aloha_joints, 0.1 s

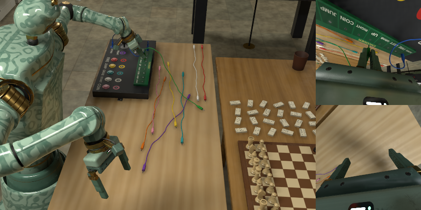R joints 140 82 -110 115 -131 110 -161, 484 -444 1002, 32 -13 -94, -39 -92 -1, 110. L joints 119 103 -113 121 82 -70 62, 450 516 865, 50 15 -85, -29 96 0, 10. Torso joints 219. Base. Camera 664 -1176 1840, -6 79 -60, 100 9 1
[2.074, 1.796, -1.975, 2.110, 1.426, -1.225, 1.074, 0.09, 2.445, 1.430, -1.922, 2.002, -2.281, 1.924, -2.818, 1.00, 0.219, 0.000, 0.000, 0.000]

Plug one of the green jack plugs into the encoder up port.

[2.061, 1.795, -1.992, 2.104, 1.395, -1.186, 1.065, 0.00, 2.445, 1.430, -1.922, 2.001, -2.281, 1.923, -2.818, 1.00, 0.219, 0.000, 0.000, 0.000]
